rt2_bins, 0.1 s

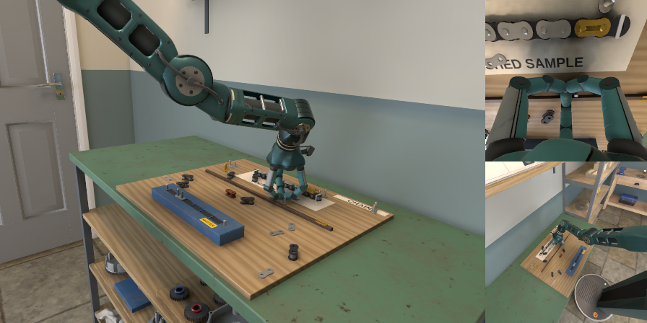R 592 -91 18, 0 0 -100, -51 -86 -1, 2, tips 0 -10 136, 7 4 136, -9 5 136. Base. Camera -4 -648 368, 60 74 -30, 78 -62 3

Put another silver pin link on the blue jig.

0 128 128 130 128 128 128 254 128 128 128 128 128 128 128 128 128 128 128 128
